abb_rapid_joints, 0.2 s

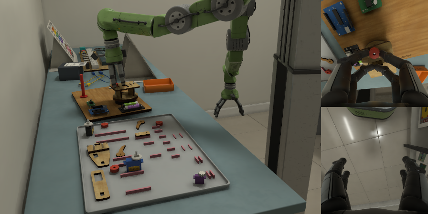R joints 92 -14 25 45 162 66 62, 71 -458 601, 0 0 -100, 99 13 0, 126, tips 18 -74 147, 18 74 147, -18 74 147, -18 -74 147. L joints -21 34 27 34 140 123 -103, 587 -9 925, -9 -2 -100, 15 -99 0, 19, tips 18 17 146, 18 -18 147, -18 -6 143, -18 7 143. Torso joints 789. Base. Camera 314 1283 1314, 8 -93 -36, -100 -7 -3
T_ROB_R: MoveAbsJ [92.4,-13.6,24.6,45.0,162.2,65.8,62.0], vmax, fine, tool0;
T_ROB_R: g_MoveTo 126.1;
T_ROB_R: Set_thumb [18.4,-73.9,146.7];
T_ROB_R: Set_index [18.4,73.7,146.7];
T_ROB_R: Set_middle [-18.4,73.7,146.7];
T_ROB_R: Set_ring [-18.4,-73.7,146.7];
T_ROB_L: MoveAbsJ [-20.8,34.1,27.2,33.6,140.0,123.4,-103.2], vmax, fine, tool0;
T_ROB_L: g_MoveTo 18.9;
T_ROB_L: Set_thumb [18.3,16.6,146.4];
T_ROB_L: Set_index [18.4,-18.3,146.9];
T_ROB_L: Set_middle [-18.4,-6.4,142.7];
T_ROB_L: Set_ring [-18.4,6.8,142.6];
Set_torso [788.5];
Set_base [0.0,0.0,0.0];

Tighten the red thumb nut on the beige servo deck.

T_ROB_R: Set_thumb [18.4,-73.8,146.7];
T_ROB_R: Set_index [18.4,73.6,146.7];
T_ROB_R: Set_middle [-18.4,73.6,146.7];
T_ROB_R: Set_ring [-18.4,-73.6,146.7];
T_ROB_L: MoveAbsJ [-21.1,33.8,30.8,28.5,138.0,122.2,-131.9], vmax, fine, tool0;
T_ROB_L: g_MoveTo 4.2;
T_ROB_L: Set_thumb [18.3,6.6,142.4];
T_ROB_L: Set_index [17.4,-3.3,140.9];
T_ROB_L: Set_middle [-18.4,-4.4,141.7];
T_ROB_L: Set_ring [-18.4,4.8,141.6];
